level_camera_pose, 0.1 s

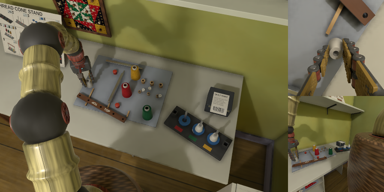R -350 1057 689, 0 100 -1, -97 0 -23, 27. Base. Camera 1931, -4 87 49, 100 4 0
R412764422500600499403500477027 B500500500

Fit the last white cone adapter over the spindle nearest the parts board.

R415759420500600499402500479000
